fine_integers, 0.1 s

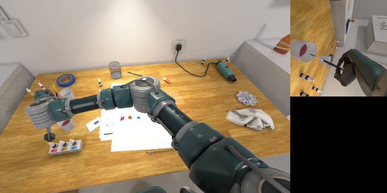R 596 251 157, 75 -31 -58, 38 92 -1, 0, tips 18 36 107, 19 53 109, 6 44 67, -10 41 60, -21 40 54. Base. Head -17 50. Camera 128 -23 614, 61 -19 -77, -29 -96 0
59595,25146,15653,4216,21575,-2295,0,1806,3650,10674,1933,5304,10864,636,4398,6737,-989,4118,6021,-2111,4006,5425,0,0,0,-2967,8711

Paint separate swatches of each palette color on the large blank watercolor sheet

58557,25637,12825,4213,21548,-2296,6,1828,4005,10492,1902,5009,10733,634,4395,6706,-1001,4131,5984,-2069,4012,5425,-12,-15,0,-2958,8712
